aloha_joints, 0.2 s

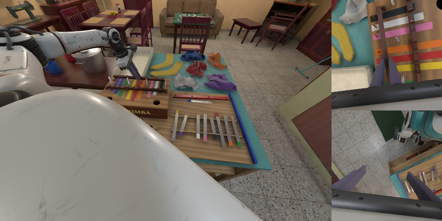R joints 5 136 27 103 -36 103 -151, 303 -319 496, 0 0 -100, 0 100 0, 128. L joints 102 85 -110 77 -80 65 -66, 463 593 156, 30 -7 -95, -79 -58 -21, 13. Torso joints 379. Base. Head 42 52. Camera 126 50 581, 46 41 -78, 67 -74 0
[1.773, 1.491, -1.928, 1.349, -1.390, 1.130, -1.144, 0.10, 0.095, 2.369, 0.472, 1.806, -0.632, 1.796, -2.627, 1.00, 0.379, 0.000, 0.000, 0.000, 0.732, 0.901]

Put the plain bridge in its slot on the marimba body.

[1.770, 1.489, -1.929, 1.349, -1.390, 1.126, -1.143, 0.00, 0.095, 2.369, 0.472, 1.806, -0.632, 1.796, -2.627, 1.00, 0.379, 0.000, 0.000, 0.000, 0.730, 0.901]
